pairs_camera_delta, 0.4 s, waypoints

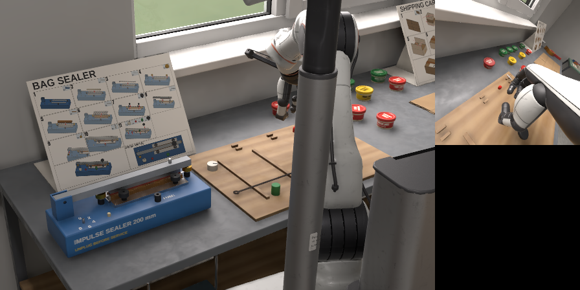R 210 -85 1851, -10 84 53, 59 -38 72, 14, tips 24 41 154, 25 92 156, 9 62 105, -14 57 93, -30 56 84. Base. Camera 887, 1 -88 -47

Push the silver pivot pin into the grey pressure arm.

position x=+108 y=-19 z=+99 rotation rx=+2.0 ry=+16.5 rz=+9.1 grip=+1 thumb thumb_x=+0 thumb_y=+0 thumb_z=+0 index index_x=+0 index_y=+0 index_z=+0 middle middle_x=+0 middle_y=+0 middle_z=+0 ring ring_x=+0 ring_y=+0 ring_z=+0 little little_x=+0 little_y=+0 little_z=+0 | base forward=+0 left=+0 turn_left=+0.0
